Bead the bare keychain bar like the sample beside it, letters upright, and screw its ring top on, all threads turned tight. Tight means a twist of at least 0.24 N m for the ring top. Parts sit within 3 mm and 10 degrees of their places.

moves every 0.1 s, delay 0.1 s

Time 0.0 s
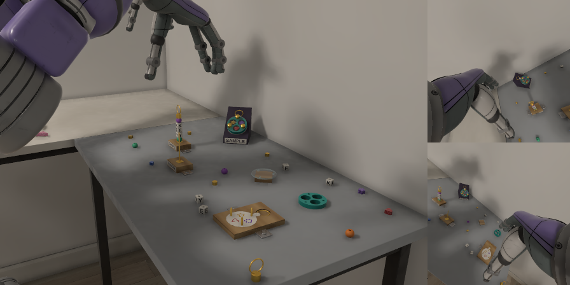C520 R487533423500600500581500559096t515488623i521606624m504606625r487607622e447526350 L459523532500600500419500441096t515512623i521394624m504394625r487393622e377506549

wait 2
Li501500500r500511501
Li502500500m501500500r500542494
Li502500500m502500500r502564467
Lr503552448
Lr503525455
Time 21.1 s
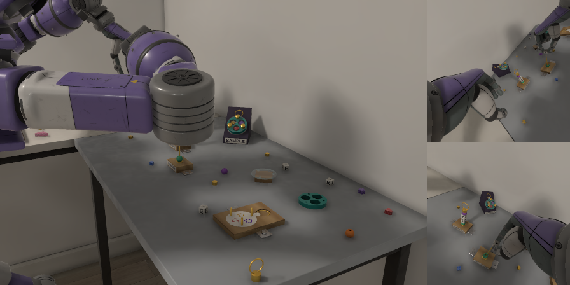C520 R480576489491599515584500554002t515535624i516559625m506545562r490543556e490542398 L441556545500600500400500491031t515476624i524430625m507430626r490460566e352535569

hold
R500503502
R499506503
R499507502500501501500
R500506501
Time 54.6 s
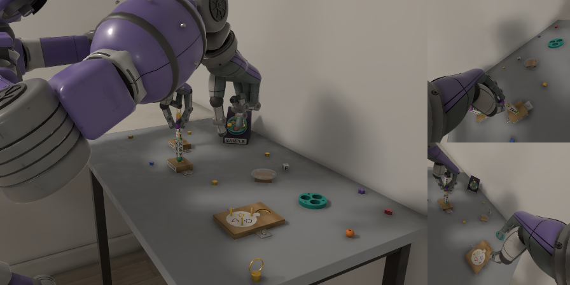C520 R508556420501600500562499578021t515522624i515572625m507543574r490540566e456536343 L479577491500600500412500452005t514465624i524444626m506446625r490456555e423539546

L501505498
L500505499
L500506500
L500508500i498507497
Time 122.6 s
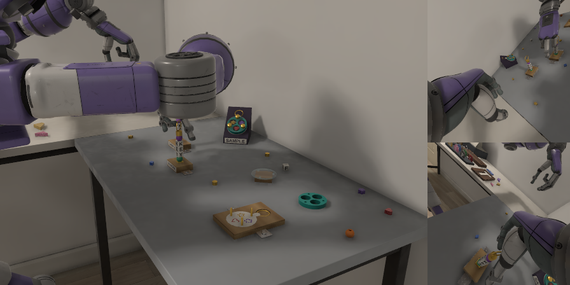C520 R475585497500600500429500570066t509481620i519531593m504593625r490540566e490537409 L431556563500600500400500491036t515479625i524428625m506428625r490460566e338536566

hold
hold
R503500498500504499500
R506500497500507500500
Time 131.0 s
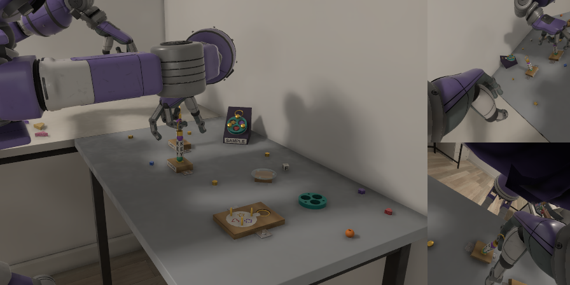C520 R479584492500600500409500458065t509481620i518530594m504593625r490540566e485535436 L431556563500600500400500491036t515479625i524428625m506428625r490460566e338536566

Ri503500497
Ri503505501
Ri501506502
Ri500506501
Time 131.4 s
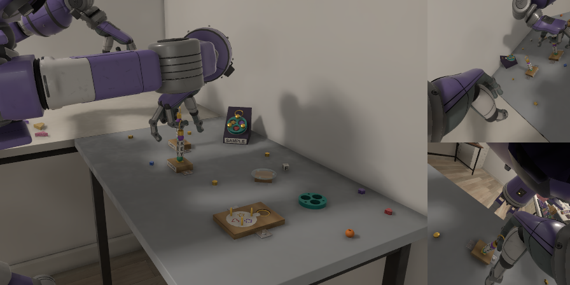C520 R479585492500600500415500448065t509481620i521529591m504593625r490540566e484534438 L431556563500600500400500491036t515479625i524428625m506428625r490460566e338536566

Ri499505501
Ri499502501
Ri498498501
Ri497494499
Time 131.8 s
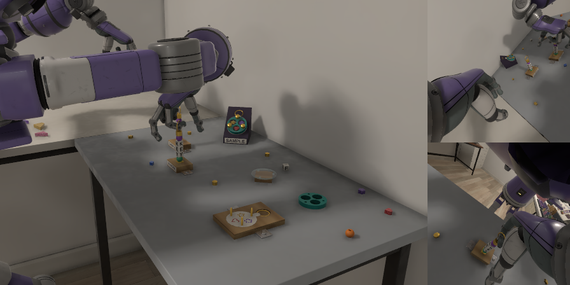C520 R479584492500600500415500448068t509481620i520535593m504593625r490540566e484534438 L431556563500600500400500491036t515479625i524428625m506428625r490460566e338536566

R500500500500506499500
R500500501500515500500i498494498
R501500501500524500500i499495497
R501500501500532500500i501497496
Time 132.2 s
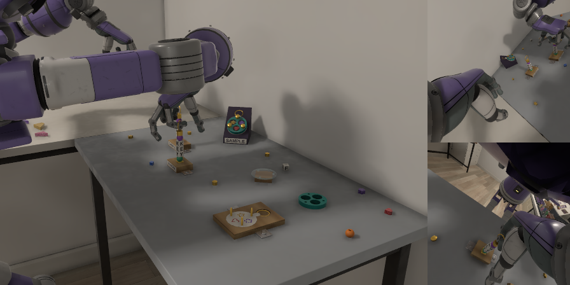C520 R479584492500600500410500457065t509481620i518530594m504593625r490540566e485534436 L431556563500600500400500491036t515479625i524428625m506428625r490460566e338536566

R500500500501537500500i502500497e511500469
R499501500501540500500i503505501
R497501501501538501500
R495500503501534501500i500503502e505497470
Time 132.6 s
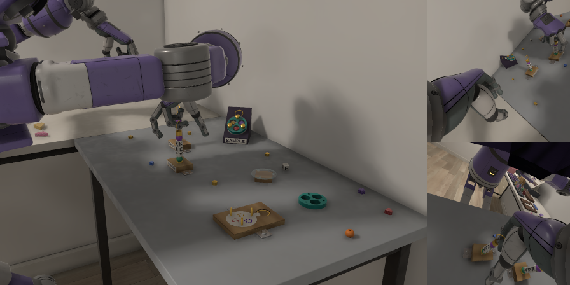C520 R479585492501600500400501507065t509481620i519528590m504593625r490540566e489535424 L431556563500600500400500491036t515479625i524428625m506428625r490460566e339537566

R493501505500529501500e502493475
R492501507500525500500
R492501507500519500500
R493499507500514500500
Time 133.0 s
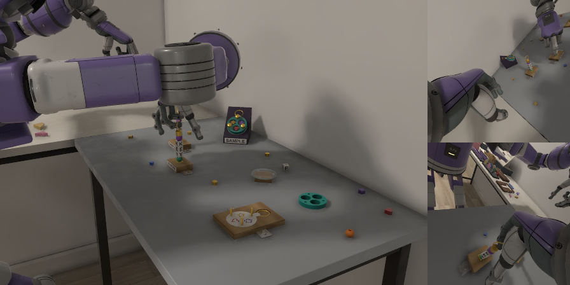C520 R476585494500600500413500548066t509481620i520531592m504593625r490540566e490533414 L431556563500600500400500491036t515479625i524428625m506428625r490460566e338536566

R496495507501514500500
R499491506501516500500
R503489505500523500500e499485487
R507490505500531500500e498481484
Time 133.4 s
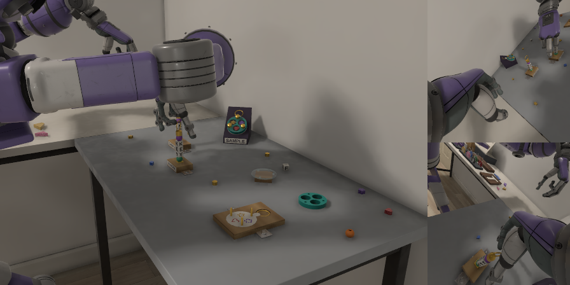C520 R474583497500600500426500567066t509481620i520531592m504593625r490540566e490531410 L431556563500600500400500491036t515479625i524428625m506428625r490460566e338536566

R511494504500539500500e496477482
R513497504501545500500e492465484
R513500502501546501500e488457492
R511498500501541501500e487460498
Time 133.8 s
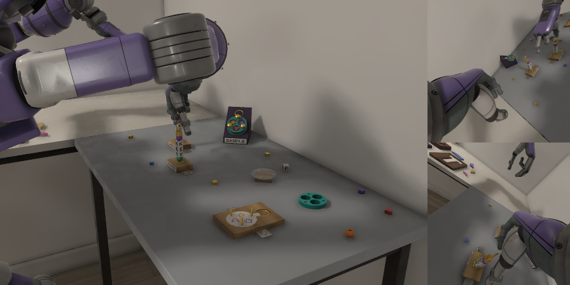C520 R478581499501600499463501593066t509481620i520531592m504593625r490540566e488520404 L431556563500600500400500491036t515479625i524428625m506428625r490460566e338536566

R510500498500539501500e492478500
R510500497500539500500e500501500
R512500495500544500500e505513501
R512499493501547500500
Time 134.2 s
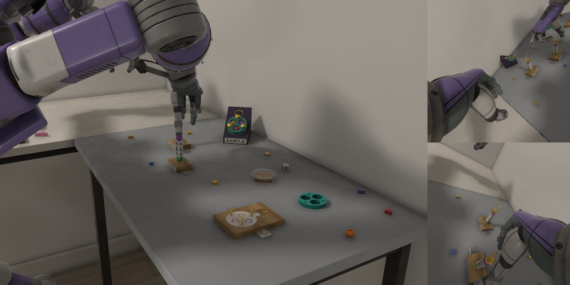C520 R483581498500600499528501596066t509481620i520531592m504593625r490540566e485511403 L431556563500600500400500491036t515479625i524428625m506428625r490460566e338536566

R511499491500551500500
R509500489500553499500e496490528
R507503487500554499500e494490534
R504505485500555500500e493492537
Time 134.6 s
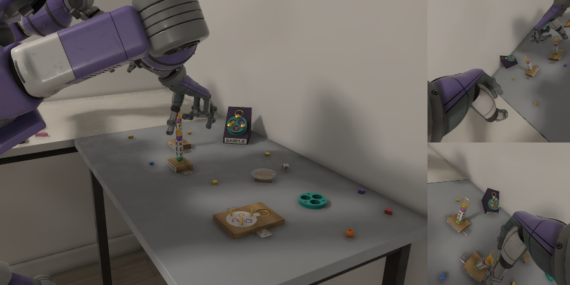C520 R487580494499600500584500555066t509481620i520531592m504593625r490540566e485511410 L431556563500600500400500491036t515479625i524428625m506428625r490460566e338536566

R501505484499555500500e493497538
R498505484499553500500e494502535
R494507487499546500500e493503532
R493508491499537501500e492501528
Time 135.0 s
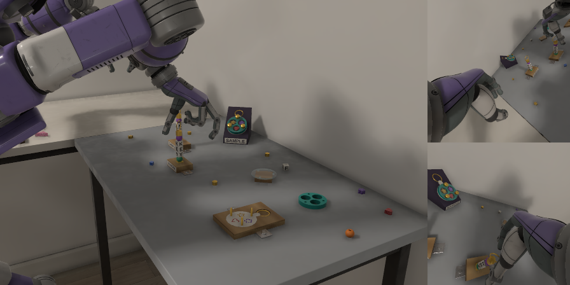C520 R488582488500600501598500481066t509481620i520531592m504593625r490540566e483510424 L431556563500600500400500491036t515479625i524428625m506428625r490460566e339536566

R493507495499527501500
R495504497499518500500
hold
R499501499500502500500
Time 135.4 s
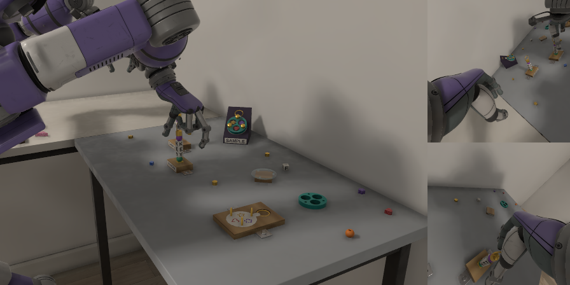C520 R486585485500600500581500442066t509481620i520531592m504593625r490540566e481511432 L431556563500600500400500491036t515479625i524428625m506428625r490460566e338536566

hold
hold
hold
R500500501500499501500
R499501501500498500500
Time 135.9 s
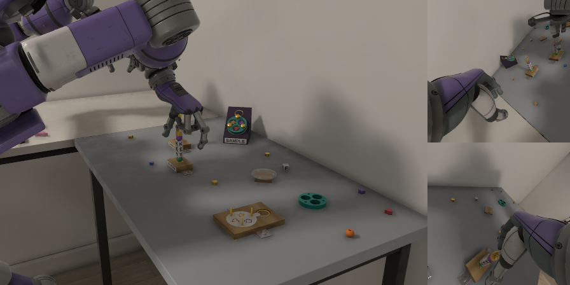C520 R485585485501600500580500440066t509481620i520531592m504593625r490540566e481511432 L431556563500600500400500491036t515479625i524428625m506428625r490460566e338536566

R496501502500497500500
R494500504
R492499506500498500500
R492499506
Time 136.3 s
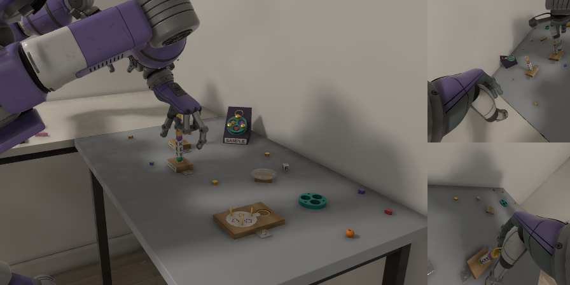C520 R484585486500600500582500443066t509481620i520531592m504593625r490540566e480511433 L431556563500600500400500491036t515479625i524428625m506428625r490460566e338536566

R492499505500497500500
R493499504500493500500
R494499504500487500500
R496499503500482500500
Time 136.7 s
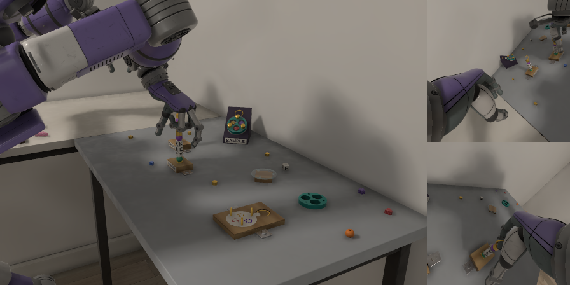C520 R481585488500600500585500447066t509481620i520531592m504593625r490540566e479511435 L431556563500600500400500491036t515479625i524428625m506428625r490460566e338536566

R498499501500477500500e502493487
R500500500500473500500
R501500500500471500500
R502500500500472500500
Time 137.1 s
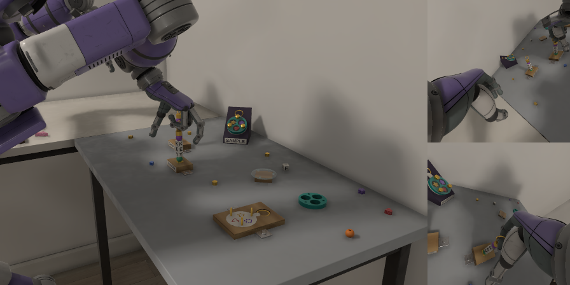C520 R480585489500600500597500477066t509481620i520531592m504593625r490540566e480508430 L431556563500600500400500491036t515479625i524428625m506428625r490460566e338536566

R502500500500472500500i500499501
R502500500500472500500e505499474
R502500500500471500500
R501500500500472500500i500501500
